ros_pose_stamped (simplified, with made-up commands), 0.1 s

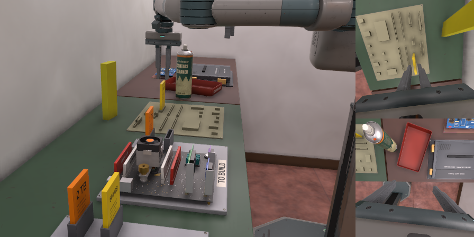R 475 -298 270, 0 0 -100, 0 -100 0, 128. L 664 117 136, 0 0 -100, 99 13 0, 21. Base. Camera 265 1342 411, 25 -91 -33, -96 -27 3
right_pose: {position: {x: 0.4745, y: -0.2978, z: 0.2700}, orientation: {x: -1.000, y: 0.000, z: 0.001, w: 0.001}}
right_gripper: {position: 0.1280}
left_pose: {position: {x: 0.6642, y: 0.1166, z: 0.1363}, orientation: {x: 0.660, y: 0.751, z: 0.002, w: 0.001}}
left_gripper: {position: 0.0211}
base: {forward: 0.0000, left: 0.0000, turn_left: 0.000}

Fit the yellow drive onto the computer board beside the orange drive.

right_pose: {position: {x: 0.4746, y: -0.2976, z: 0.2700}, orientation: {x: -1.000, y: 0.000, z: 0.002, w: 0.000}}
left_pose: {position: {x: 0.6646, y: 0.1164, z: 0.1176}, orientation: {x: 0.660, y: 0.751, z: 0.002, w: 0.001}}
base: {forward: -0.0001, left: 0.0000, turn_left: 0.000}
